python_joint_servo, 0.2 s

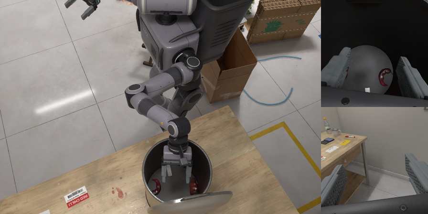R joints 45 61 -4 141 -117 66 27, 427 -225 371, 88 46 -15, 47 -87 13, 94. L joints 98 9 60 94 104 90 -39, 333 673 307, 27 53 -80, 89 -45 0, 75. Torso joints 389. Camera 501 892 1320, -21 -44 -87, -91 42 1
right.servo_j([0.783, 1.060, -0.072, 2.454, -2.044, 1.160, 0.470])
right.gripper.move(0.094)
left.servo_j([1.711, 0.158, 1.052, 1.641, 1.808, 1.567, -0.676])
left.gripper.move(0.075)
torso.move(0.389)

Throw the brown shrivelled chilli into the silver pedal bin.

pass
